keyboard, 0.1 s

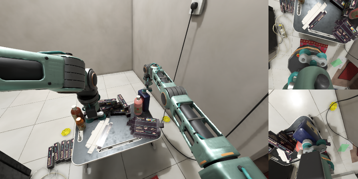R 104 526 688, -1 100 1, 100 1 6, 0. L -160 369 289, 0 100 0, 95 0 30, 40. Camera 986, 0 60 80, 100 0 0

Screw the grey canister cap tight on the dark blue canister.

R> f1 s1 e2
